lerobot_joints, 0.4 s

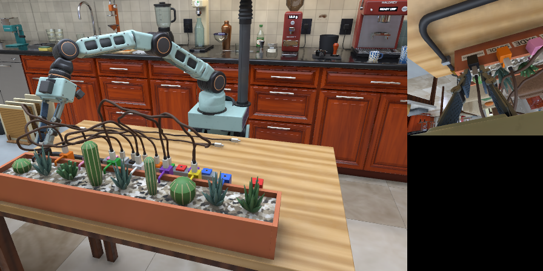R joints 30 50 1 42 19 57 -35, 756 -326 132, 58 0 -81, 1 100 0, 23. Torso joints 185. Base. Camera 1403 370 508, -87 -26 -42, -28 96 -2
{"j1.pos": 30.5, "j2.pos": 50.4, "j3.pos": 1.4, "j4.pos": 42.3, "j5.pos": 18.6, "j6.pos": 57.0, "j7.pos": -35.0, "grip.pos": 17, "t1.pos": 184.7, "forward.pos": 0.0, "left.pos": 0.0, "turn_left.pos": 0.0}

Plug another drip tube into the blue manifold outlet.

{"j1.pos": 31.9, "j2.pos": 44.1, "j3.pos": 2.1, "j4.pos": 51.3, "j5.pos": 19.2, "j6.pos": 54.8, "j7.pos": -36.9, "grip.pos": 17, "t1.pos": 184.6, "forward.pos": -0.1, "left.pos": -0.1, "turn_left.pos": 0.0}
